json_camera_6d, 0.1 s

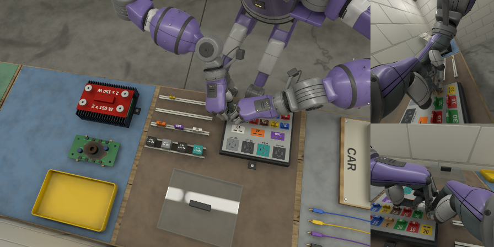R 147 -23 835, 54 50 68, -36 87 -35, 0, tips 15 39 124, 16 54 125, 7 45 63, -11 43 56. L 159 -23 823, -26 32 91, 96 -2 28, 0, tips 21 -44 81, 17 -48 124, 6 -43 74, -10 -40 66. Base. Camera 827, -9 -37 -92
{"right": {"position": [0.147, -0.023, 0.835], "rotation": [0.764, 0.057, -0.643, -0.358, 0.867, -0.348], "gripper": 0.000, "thumb": [0.015, 0.039, 0.124], "index": [0.016, 0.054, 0.125], "middle": [0.007, 0.045, 0.063], "ring": [-0.011, 0.043, 0.056]}, "left": {"position": [0.159, -0.023, 0.823], "rotation": [-0.105, -0.948, 0.299, 0.959, -0.016, 0.283], "gripper": 0.000, "thumb": [0.021, -0.044, 0.081], "index": [0.017, -0.048, 0.124], "middle": [0.006, -0.043, 0.074], "ring": [-0.010, -0.040, 0.066]}, "base": [0.000, 0.000, 0.000]}

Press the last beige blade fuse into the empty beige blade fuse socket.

{"right": {"position": [0.147, -0.022, 0.837], "rotation": [0.764, 0.057, -0.643, -0.357, 0.867, -0.347], "gripper": 0.000, "thumb": [0.016, 0.046, 0.121], "index": [0.017, 0.046, 0.122], "middle": [0.007, 0.045, 0.063], "ring": [-0.011, 0.043, 0.056]}, "left": {"position": [0.161, -0.019, 0.834], "rotation": [-0.105, -0.949, 0.298, 0.960, -0.018, 0.279], "gripper": 0.000, "thumb": [0.021, -0.044, 0.081], "index": [0.016, -0.051, 0.125], "middle": [0.006, -0.043, 0.074], "ring": [-0.010, -0.040, 0.066]}, "base": [0.000, 0.000, 0.000]}
